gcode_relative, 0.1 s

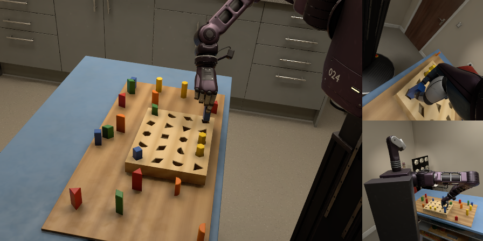R 246 -325 96, 0 0 -100, 27 96 0, 6, tips 12 26 104, 13 52 106, 5 38 53, -9 36 47, -18 35 43. Base. Camera 676 475 675, -33 -75 -58, -93 35 8

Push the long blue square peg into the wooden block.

G91 G1 X-0.1 Y-0.4 Z-1.6 A0.4 B-0.3 C0.0 S0.0
